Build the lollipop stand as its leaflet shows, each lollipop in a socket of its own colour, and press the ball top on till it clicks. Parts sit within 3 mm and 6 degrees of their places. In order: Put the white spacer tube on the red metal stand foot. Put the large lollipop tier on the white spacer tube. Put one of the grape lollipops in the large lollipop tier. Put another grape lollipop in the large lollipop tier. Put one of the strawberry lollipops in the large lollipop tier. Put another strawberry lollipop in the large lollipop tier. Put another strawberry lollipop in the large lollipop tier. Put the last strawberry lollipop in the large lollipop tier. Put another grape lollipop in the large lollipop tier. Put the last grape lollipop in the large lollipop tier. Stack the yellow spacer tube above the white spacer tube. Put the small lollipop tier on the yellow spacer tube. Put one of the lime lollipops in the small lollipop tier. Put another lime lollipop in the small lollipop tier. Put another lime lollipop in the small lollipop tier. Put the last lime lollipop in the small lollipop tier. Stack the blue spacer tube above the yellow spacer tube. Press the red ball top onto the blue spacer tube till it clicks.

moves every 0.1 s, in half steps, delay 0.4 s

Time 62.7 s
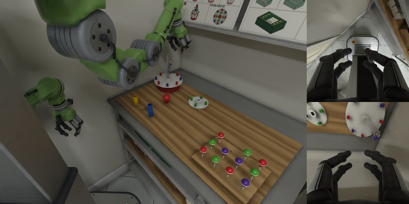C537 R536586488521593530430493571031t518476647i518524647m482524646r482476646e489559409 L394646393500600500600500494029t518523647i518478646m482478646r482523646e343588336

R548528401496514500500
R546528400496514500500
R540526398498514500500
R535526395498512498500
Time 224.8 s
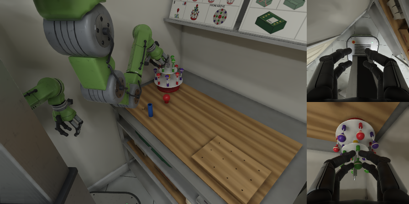C537 R506603480534581547418501557005t518488645i518509644m482518647r482483647e468593387 L394646393500600500600500494029t518523647i518478646m482478646r482522646e343588336

Rt500489501i500513502m500505500r500495500
R500494498500500500500t500487501i500516502m500509500r500491500
R500478496500502500500t500490501i500513501m500509500r500491500
R499464490500504502500t500495500m500505500
R492472469498508502500
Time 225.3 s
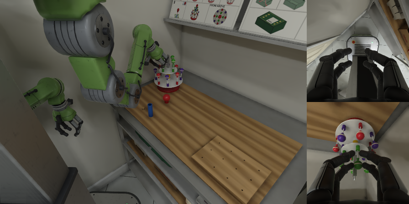C537 R506603480534581548417501556011t518485646i518512645m482519647r482482647e468593387 L394646393500600500600500494029t518523647i518478646m482478646r482522646e343588336

R487488443497512504500r500499500
R480506422495516505500
R478520408495518505500
R476528404495518507500
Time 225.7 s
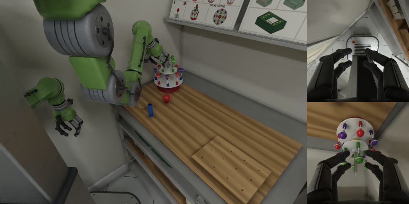C537 R505598479534582547419500558037t518474647i518526646m482527647r482473647e468591388 L394646393500600500600500494029t518523647i518478646m482478646r482523646e343588336

R476532404493520507500
R478538406493520507500
R478540406493520507500
R478542406493520507500
